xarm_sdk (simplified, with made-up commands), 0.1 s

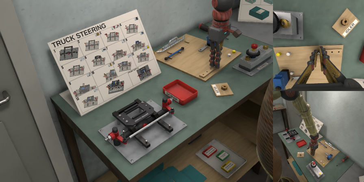R 535 -81 922, -1 0 -100, -20 98 0, 8. Base. Camera -200 773 1621, 68 -40 -61, -55 -83 -7
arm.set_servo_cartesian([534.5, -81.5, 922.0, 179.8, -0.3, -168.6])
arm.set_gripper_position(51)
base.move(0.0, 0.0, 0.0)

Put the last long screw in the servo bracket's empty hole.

arm.set_servo_cartesian([535.3, -80.7, 932.7, 179.8, -0.3, -168.6])
arm.set_gripper_position(36)
base.move(0.2, 0.0, 0.0)
